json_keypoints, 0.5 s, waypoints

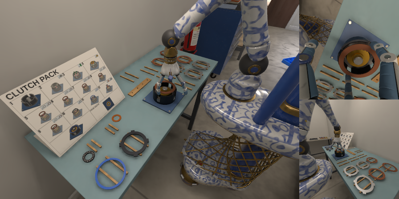R 360 209 90, -9 0 -100, 100 1 -9, 133, tips 0 -88 143, 61 31 150, -61 31 150. Base. Camera 82 780 604, 42 -59 -69, -81 -58 0
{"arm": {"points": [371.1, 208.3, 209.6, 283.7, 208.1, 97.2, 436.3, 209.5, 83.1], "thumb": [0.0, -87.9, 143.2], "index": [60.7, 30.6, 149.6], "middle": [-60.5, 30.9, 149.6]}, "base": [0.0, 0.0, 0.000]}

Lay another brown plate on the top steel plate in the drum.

{"arm": {"points": [369.9, 207.9, 181.2, 290.4, 208.0, 67.8, 428.1, 209.2, 55.5], "thumb": [0.0, -88.3, 142.9], "index": [45.3, 28.8, 151.6], "middle": [-44.4, 28.5, 151.6]}}
